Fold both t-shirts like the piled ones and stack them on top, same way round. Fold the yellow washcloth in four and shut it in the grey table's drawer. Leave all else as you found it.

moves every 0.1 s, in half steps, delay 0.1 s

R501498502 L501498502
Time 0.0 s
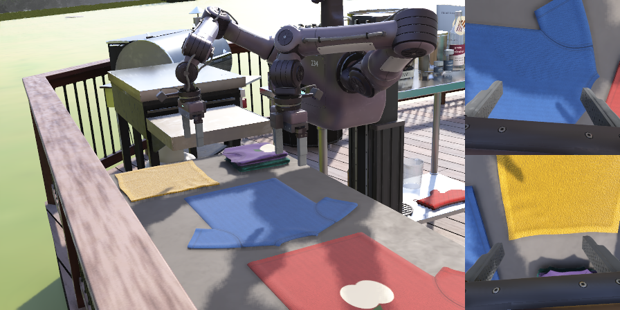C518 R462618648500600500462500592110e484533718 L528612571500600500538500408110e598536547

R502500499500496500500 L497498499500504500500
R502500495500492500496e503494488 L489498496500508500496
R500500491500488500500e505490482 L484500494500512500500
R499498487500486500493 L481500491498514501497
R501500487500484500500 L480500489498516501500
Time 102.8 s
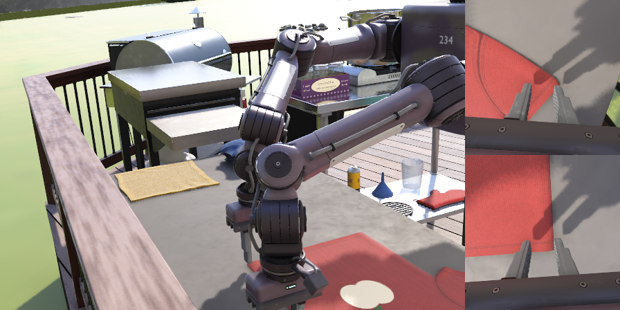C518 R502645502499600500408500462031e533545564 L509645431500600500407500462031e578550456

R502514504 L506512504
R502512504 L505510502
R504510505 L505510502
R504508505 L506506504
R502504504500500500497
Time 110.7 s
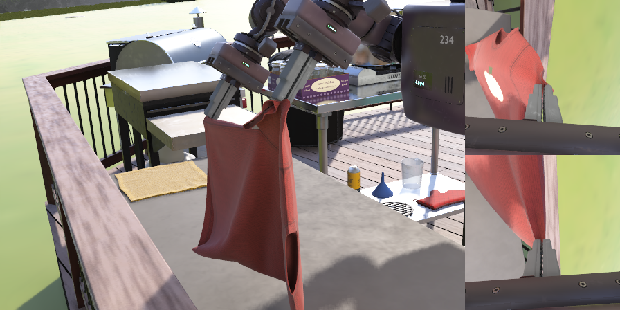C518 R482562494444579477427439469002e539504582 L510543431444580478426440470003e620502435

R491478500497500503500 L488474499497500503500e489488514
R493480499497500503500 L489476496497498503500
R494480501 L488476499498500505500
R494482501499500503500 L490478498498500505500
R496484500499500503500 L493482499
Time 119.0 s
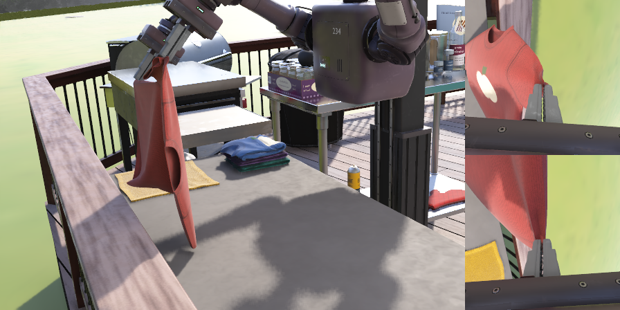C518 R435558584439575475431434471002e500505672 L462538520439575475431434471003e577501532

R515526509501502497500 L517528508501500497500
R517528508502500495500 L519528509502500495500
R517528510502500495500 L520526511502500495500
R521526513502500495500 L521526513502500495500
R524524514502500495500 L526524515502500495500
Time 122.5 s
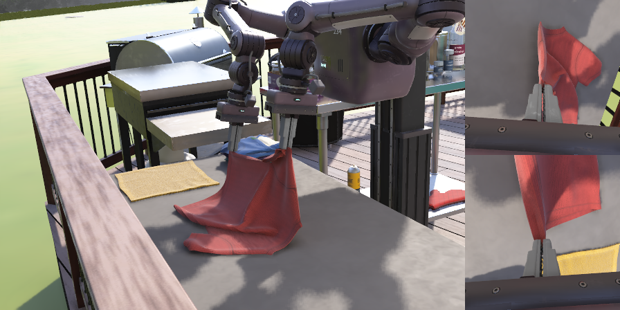C518 R493617607481598492409479463002e491521679 L525598546484598493409482463003e600518516

R532528514502500490500 L536528517505500491500
R531526515503500492500 L536526517504500489500
R531526515504500489500 L535526515504500489500
R531526515504500489500 L533524516504500489500
R531526515504500489500 L533524516503500488500
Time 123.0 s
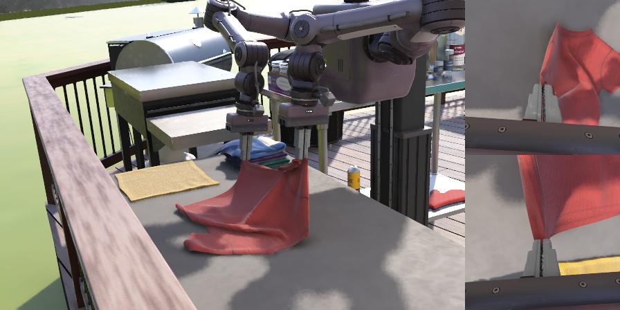C518 R501625611490599496408489463002e489526678 L534606550493600497408493462003e601522515

R531524515506500489500 L533522516503500488500
R528522514505500487500 L533522516504500489500
R528522514503500488500 L532522514505500491500
R527522512502500490500 L530520513505500491500
R527522512505500491500 L528518514502500490500e493498499
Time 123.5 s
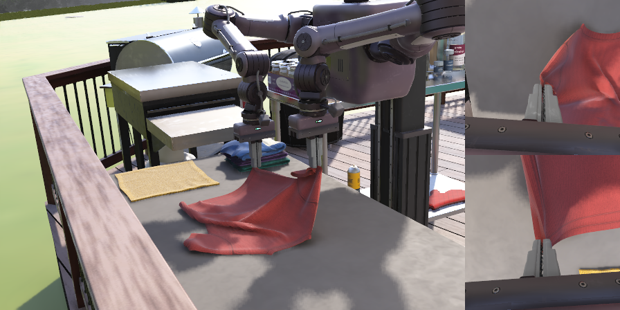C518 R509631614501600500407501462002e488531678 L543613553503600502408503462003e600524514

R525520511504500489500 L526518515502500490500e489496500
R523518512504500489500 L525516513503500492500
R521516513502500490500 L525516511503500492500
R520516511503500492500 L525516511503500492500
R519516509503500492500 L523514512503500492500
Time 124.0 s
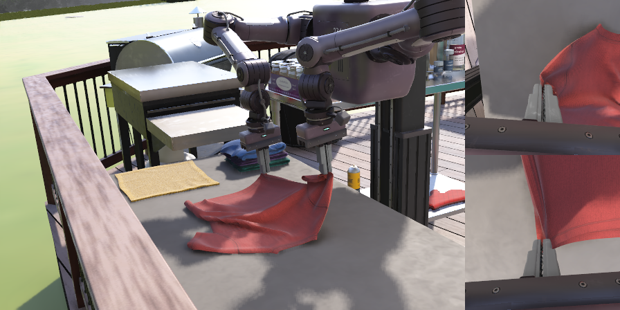C518 R515637616510599504408510462002e488536677 L550618556511599504408512462003e599525514

R517514510503500492500 L519512509503500492500
R517512510503500492500 L517512510501500493500
R514510507503500492500 L517510508502500495500
R509506505 L511504506
hold
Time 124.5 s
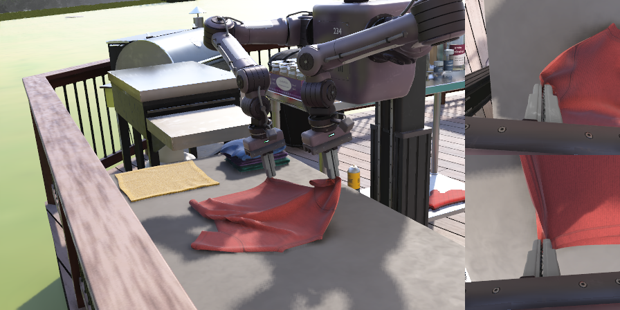C518 R519640618516598506409517463002e488539677 L554621558516598507409517462003e599527514

hold
hold
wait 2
R500500500 L500500500
hold
hold
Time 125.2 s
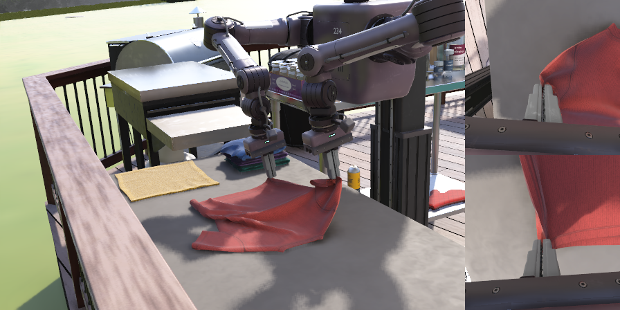C518 R519640617516598506409517463002e488539676 L554622557516598507409517462003e599527514

R501498502
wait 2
R498498501 L496498500
R496496500501500497500e503492492 L488498497501500497500
R493496499 L482498495
R493496499501500497500 L480500494501500497500
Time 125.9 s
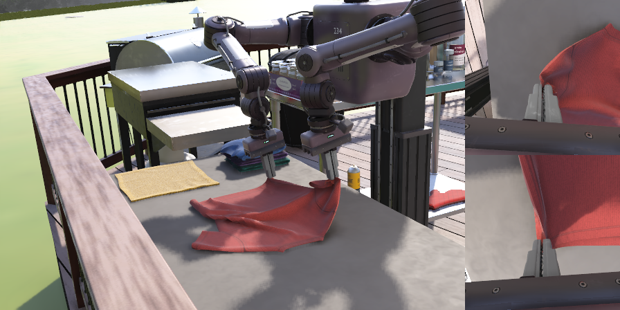C518 R518640617517598507409519463002e488538676 L552622557517598507409519463003e596526514

R493494499500500496500 L478500494500500496500
R491494500500500496500 L477498493500500496500
R489494500503500497500 L475500493503500497500
R490496498503500497500 L474500492503500497500
R489496496502500495500 L474500490502500495500
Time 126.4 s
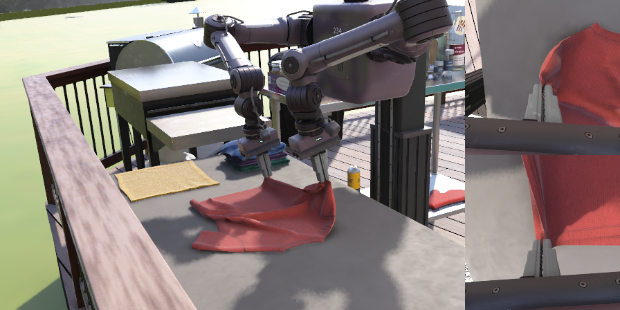C518 R515639616521597508410522463002e488538675 L545622554521597509410523463003e589524516

R490496498502500495500 L472502491500500496500
R488498499500500496500 L470504491500500496500
R488498499502500495500 L470502491502500495500
R488498499502500495500 L469504490502500495500
R490498498502500495500 L468506488502500495500
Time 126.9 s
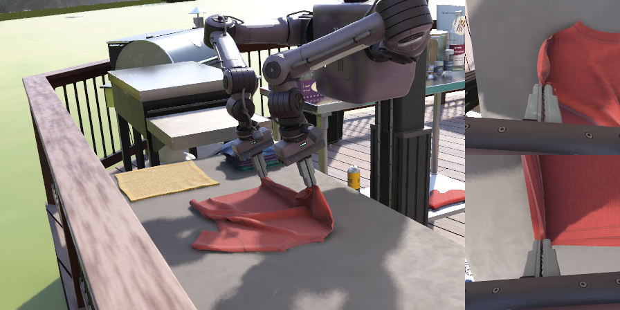C518 R512638615526596510411528464002e488538674 L536623551526596510411528463002e579524519

R490500498502500495500 L469508490502500495500
R489502496501500493500 L467510490502500495500
R490504498501500493500 L467514490502500495500
R488506499502500495500 L469514490502500495500
R488506499504500494500 L472516491502500495500
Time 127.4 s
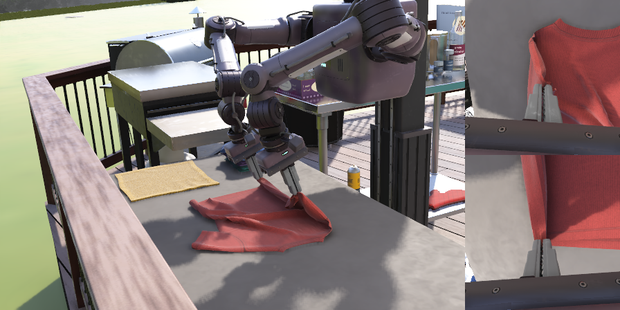C518 R509639613531594512413533464002e489539671 L527627547531594513413534464002e568526523

R493504499504500494500 L472518491502500495500
R493504499502500495500 L474518490502500495500
R493504499502500495500 L476516491502500495500
R494506501502500495500 L477516493
R496506500502500495500 L480518494501500497500
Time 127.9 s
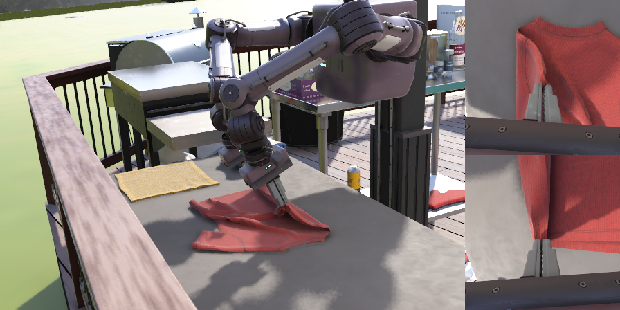C518 R506641612536592515415539465002e490541667 L519632544536592515415539465002e558530529

R496508500502500495500 L482520493
R496508500502500495500 L482520493499500498500
R498508501500500496500 L485518496500500496500
R498508501501500497500 L485518496
R497506503501500497500 L488518497
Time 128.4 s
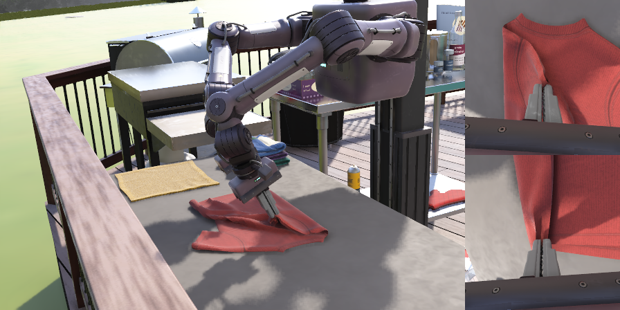C518 R504643611541590516417544466002e491543664 L513638541539591516416542465002e550536535

R499506503502500495500 L490516498502500499500
R501506502 L491514500501500497500
R501504502501500497500 L493512499
R501502502 L498506501
hold
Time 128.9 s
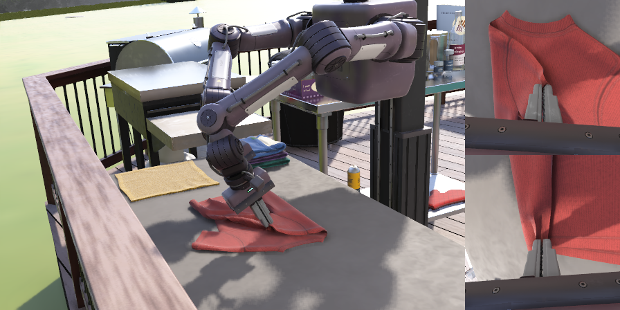C518 R504645611544588517418547467002e492545662 L510642540540590516417544466002e546540539

hold
hold
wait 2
L505498502
hold
hold
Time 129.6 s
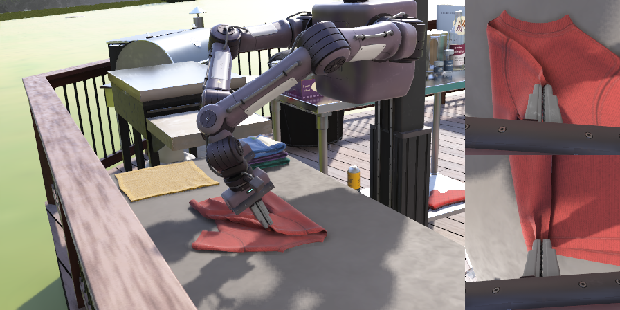C518 R504645611544588517418547467002e492545662 L510642540540590516417543466002e547539539

hold
R499502503 L498504501
L496510500
R498502501 L498512501
R498502501500500500510 L501508502500500500510
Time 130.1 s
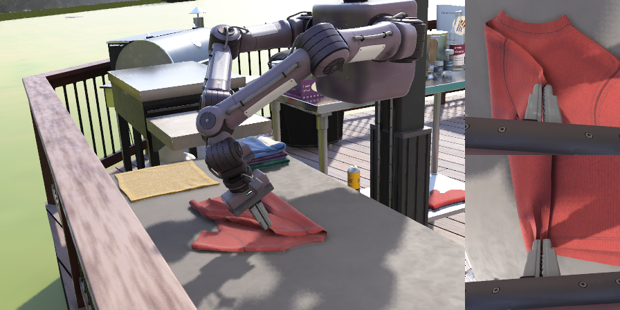C518 R503646611544588517418547467002e492545661 L509644540540590516417544466002e545541540

R502500504498500505500 L503504501499500503500
R502496504496500511520 L503498501495500509520
R499494503493500514500 L501494502493500514500
R500494500492500517509 L499494503494500516518
R495496498492500521500 L496496500493500518500
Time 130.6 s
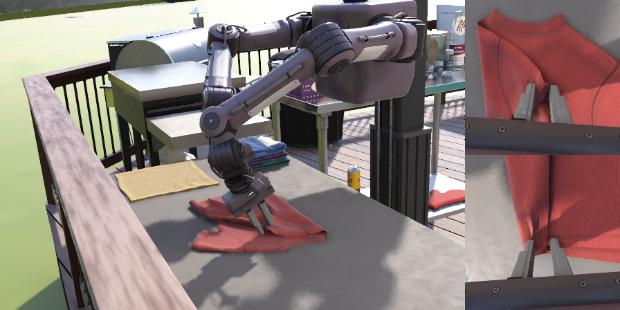C518 R503645611536592514415538465028e490543666 L509644539534593513414536464029e551539534

R488500497491500524500 L490498498492500521500
R485502496490500522500 L485502496492500521500
R482502495490500522500 L482502493492500521500
R477502493492500521500e501488502 L477500493492500521500e521506482
R474500492493500518500 L474496492493500518500
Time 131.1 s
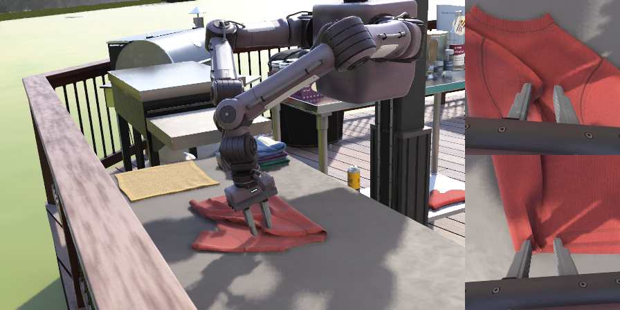C518 R499646609515599506409516463030e489540670 L505645538515599506409516462031e559537527

R472492491494500516500 L474492490493500514500
R473484492495500513500 L472482491494500511500
R475470493494500511500 L475470493496500511500
R480458494494500511500 L480460494496500511500
R483464492 L481466497
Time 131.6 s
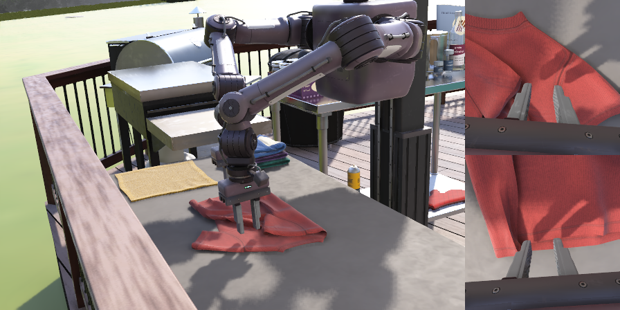C518 R491641606502600500407502462030e489535672 L497640535502600501408502462031e562535525

R483478492 L480478500499500503500
R478486490 L477486502
R473486488 L472486501
R472486486 L470486500
R470486487 L467488499
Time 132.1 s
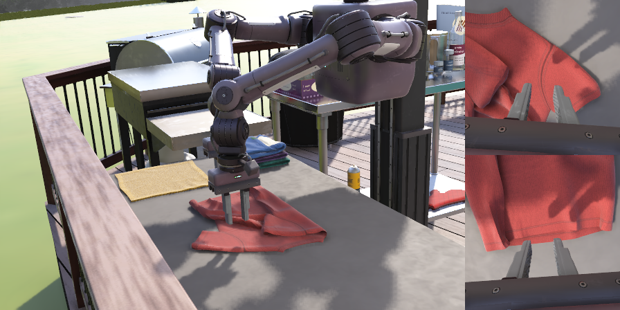C518 R484636603500600500407500462030e490533669 L490635534500600500408500462031e557534529

R469490485 L467492499
R467494484e509500472 L465496500
R466498482e510504469 L464500498
R466500482e510510469 L465502496
R469506483e511514467 L466508497
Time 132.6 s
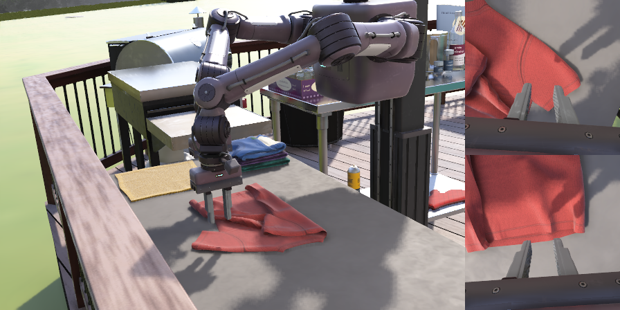C518 R475634597500600500407500462030e492534663 L480634533500600500408500462031e549536537

R471510484 L468512497
R474514485 L472514497
R476516486 L475516498
R480514489 L479516498
R486512493 L487512499
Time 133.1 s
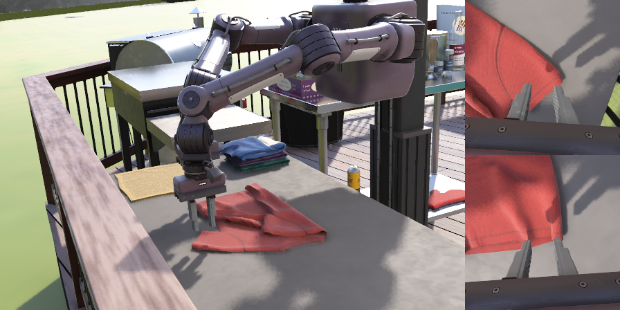C518 R467638592500600500408500462030e495538655 L471639531500600500408500462031e540543547

R492506497 L495504502
hold
hold
L505498502
hold
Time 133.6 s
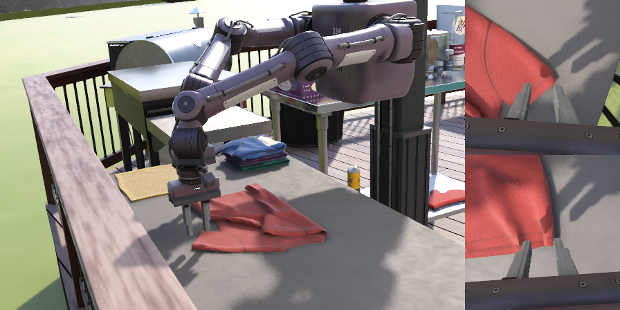C518 R465639591500600500408500462030e496539654 L469640531500600500408500462031e539545549

hold
hold
hold
R504498505 L508498503
L509498505
hold
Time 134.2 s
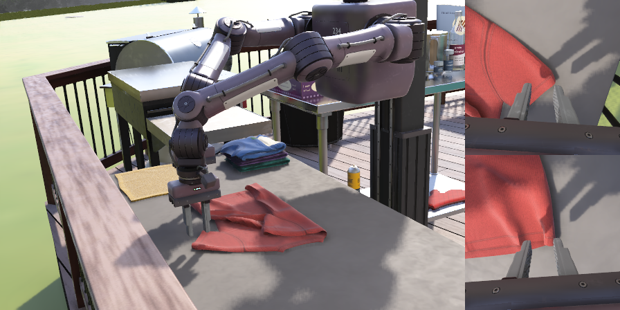C518 R465639591500600500407500462030e496539654 L469640531500600500408500462031e540545549

hold
hold
R503504503 L505502502
R503510503 L505508502
R503514501 L506512504
R502516499 L506514504
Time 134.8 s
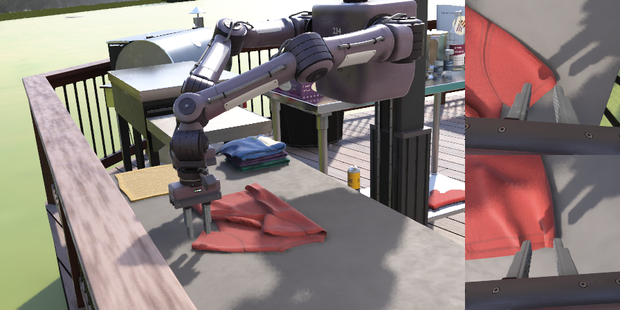C518 R465642591500600500407500462030e496541654 L469642531500600500408500462031e539546549

R503518501 L507516501
R503518501 L507518501
R501518502 L505516502
R501518502 L505514502
R503514503 L507512501
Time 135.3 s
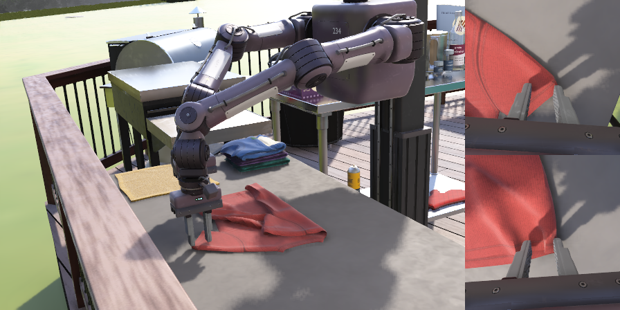C518 R465647590500600500408500462030e497545652 L469647531500600500408500462031e539550550

R503510503 L508510503
R503504501
R503502503500500500493 L506502504500502500492
R504502505 L508502503
R507502506500500500490 L511502504500500500490
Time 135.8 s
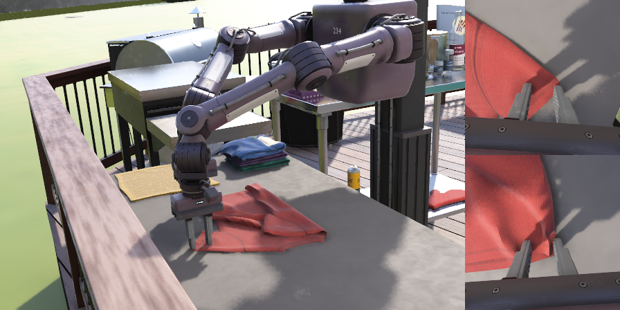C518 R466648590500600500408500462030e497546651 L470648531500600500407500463031e539550551

R509502505 L511502506
R509502505500500500490 L512502508500500500490
R509502505 L513502505
R510502507500500500497 L513502505499500498496
R510502507 L513502505
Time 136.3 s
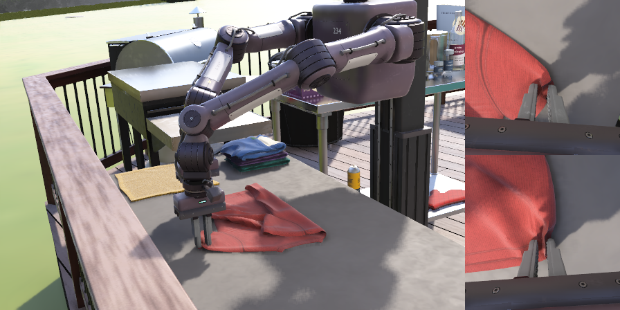C518 R467648591500600500407500462008e497545653 L471648531500600500407500462010e540549548

R510502507500500500497 L511502506500500500497
R510502507 L511502506
R510502507499500498505 L511502506
L511502504
hold
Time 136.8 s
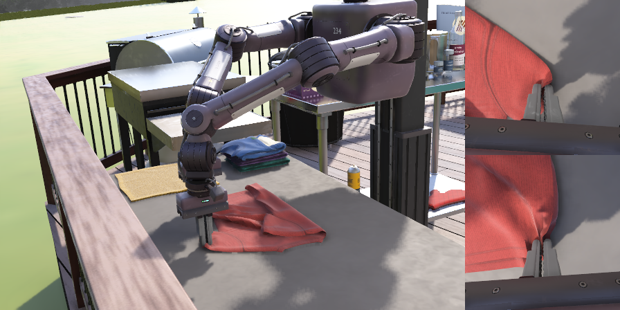C518 R469648592500600499408500462003e496545654 L473648532499600500407499462005e542548545

hold
R503502503502500499495 L506502504499500498495
hold
R504502505500500500500
L508502503
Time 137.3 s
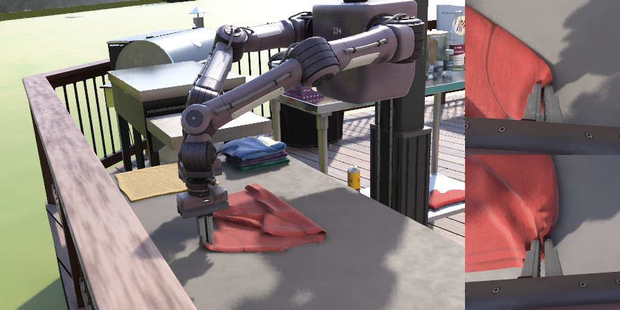C518 R469648592500600500408500462002e496545654 L473648532500600499407500462003e542548545

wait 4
R503500503 L505500502
R504498505 L505496502
R502494505 L506492499
R502492505 L506490499
R502490505 L504488500
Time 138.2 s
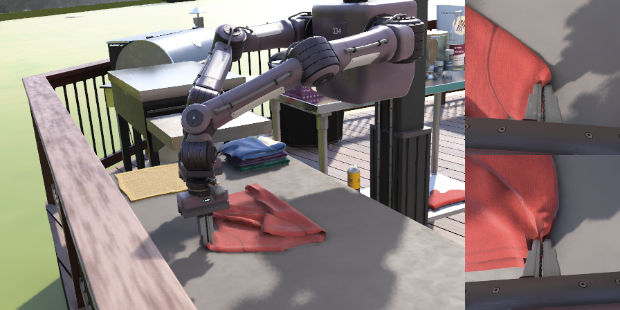C518 R469648592500600500408500462002e496544654 L473647532500600499407500462003e542547544

R501490506 L504488498
R499492507 L505490496
R499494507 L505492496
R500496509 L504494494
R500496509 L505494491
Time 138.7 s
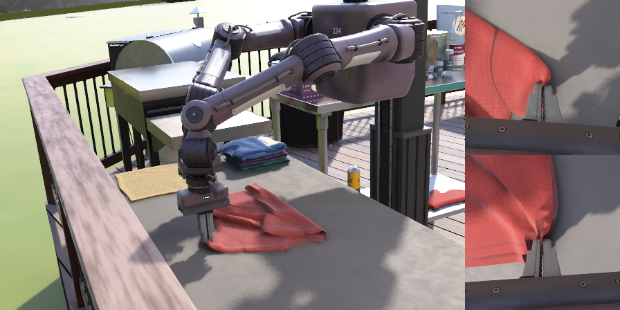C518 R468646593500600500407500462002e495543656 L474645530500600500407500462003e543546544

R500496509 L506494493
R500496509 L505494491
R498498510 L505496491
R497498512 L503496492
R497498512 L503496492
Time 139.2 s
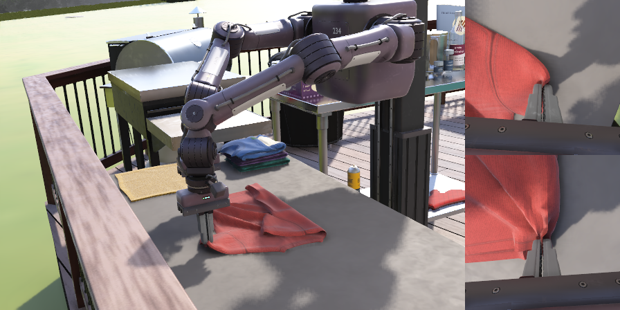C518 R468645595500600500408500462002e494542658 L474644527500600500407500462003e542546544

R498498510 L504496494
R500498509 L504498494
R500498509 L504498494
hold
L505498502
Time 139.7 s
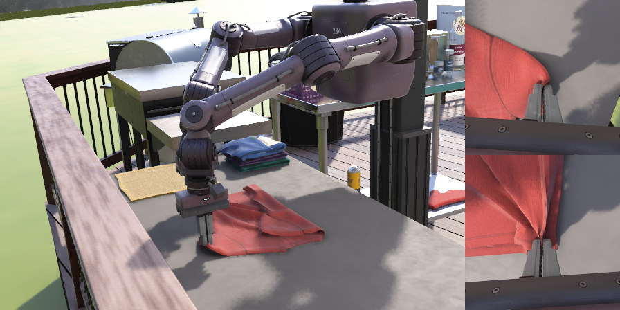C518 R467645596500600500408500462002e493542659 L474644524500600500407500462003e542546545

hold
hold
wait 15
R503496503499500503500 L508490503501500502500
R503492503 L509480505499500503500
R503490503499500503500 L511474506497500503500
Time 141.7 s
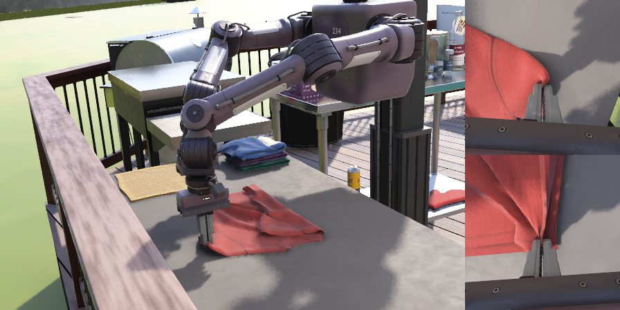C518 R467645596499600500407499462002e493541660 L474642525499600499407499462003e544544542

R504490505498500505500e499488503 L512472508498500505500
R504488505498500505500 L514470507498500505500
R503488503498500505500 L515470509498500505500
R505490502498500505500 L516470511498500505500
R505490502496500506500 L517472510498500505500
